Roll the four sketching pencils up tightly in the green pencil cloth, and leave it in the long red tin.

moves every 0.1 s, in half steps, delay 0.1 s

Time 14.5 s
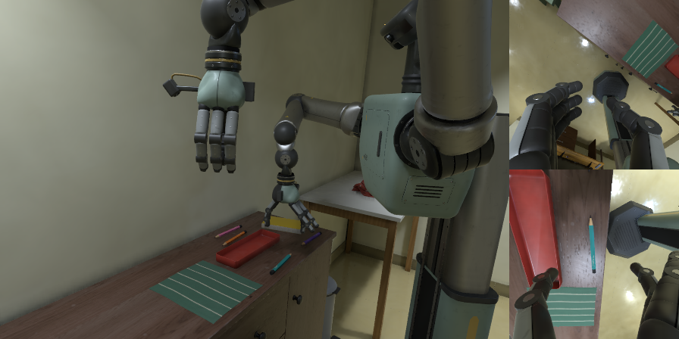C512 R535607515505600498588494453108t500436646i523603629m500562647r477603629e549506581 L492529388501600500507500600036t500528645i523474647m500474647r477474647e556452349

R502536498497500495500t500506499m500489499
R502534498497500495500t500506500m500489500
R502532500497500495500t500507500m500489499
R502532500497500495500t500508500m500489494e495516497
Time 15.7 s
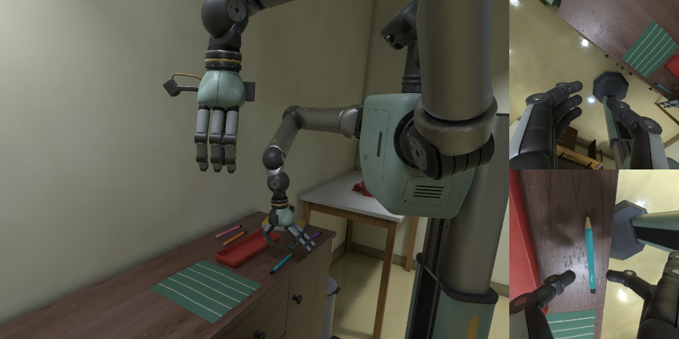C512 R535628515513599493587485454039t500467630i523603629m500523631r477603629e546519580 L492529388501600500507500600036t500528645i523474647m500474647r477474647e556452349

R502518500t500507499
R502518500t500506500
R502518498t500507501
R502516498t500503499m500496498
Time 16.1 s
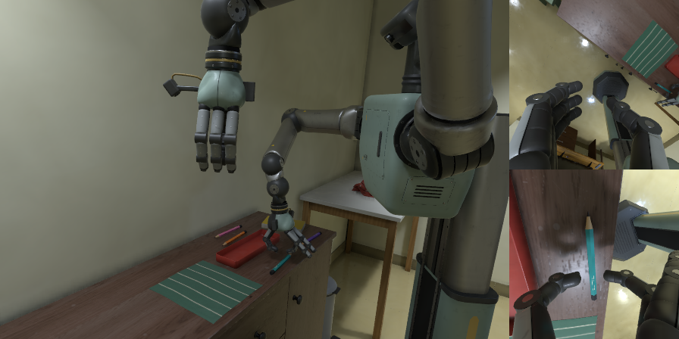C512 R535631515513599493587485454029t500474629i523603629m500520631r477603629e545521579 L492529388501600500507500600036t500528645i523474647m500474647r477474647e556452349

R502510500t500507497i500497502m500489494r500497502
Rt500501500i500499500m500501500r500499500
Rt500501501i500501499m500504502r500501499
hold
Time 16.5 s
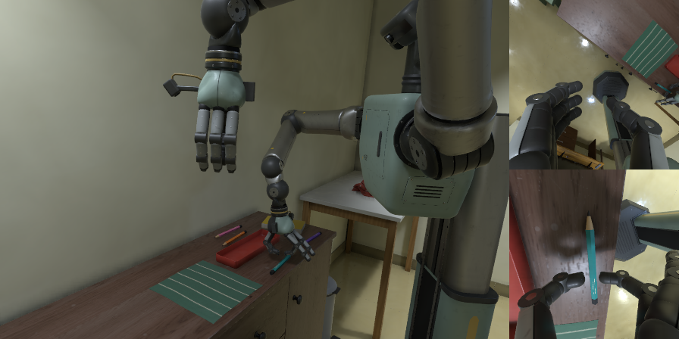C512 R535633515513599493587485454022t500478628i523601630m500517630r477601630e545522579 L492529388501600500507500600036t500528645i523474647m500474647r477474647e556452349

R500498498
R497500487500502500500
R495504476500504500500
R499512479500504500500
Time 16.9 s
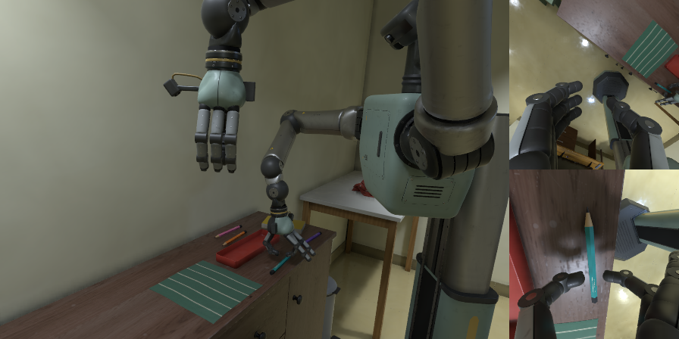C512 R535633514513599493587485453024t500478629i523603629m500520631r477603629e544522578 L492529388501600500507500600036t500528645i523474647m500474647r477474647e556452349

R500518490
R500512498
hold
hold
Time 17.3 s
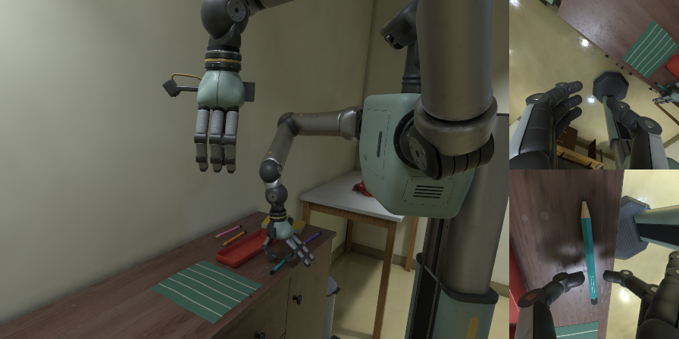C512 R534636512513599493586485452024t500478629i523603629m500520631r477603629e541525575 L492529388501600500507500600036t500528645i523474647m500474647r477474647e556452349

hold
R502500500
R502504498
R504508499498502498500
R504510501
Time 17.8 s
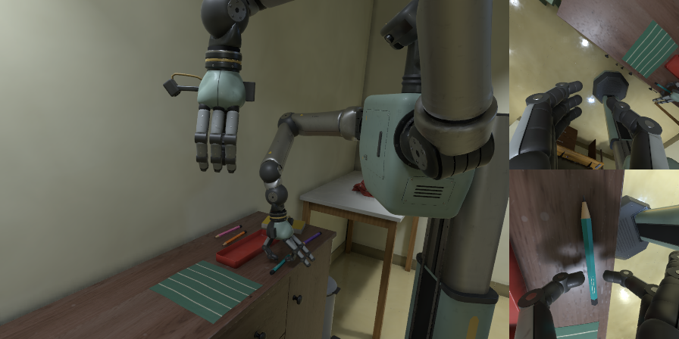C512 R534637512513599493586485452024t500478629i523603629m500520631r477603629e541525575 L492529388501600500507500600036t500528645i523474647m500474647r477474647e556452349

R502510500500500500500
R502510500
R502510500
R502510498e495504495
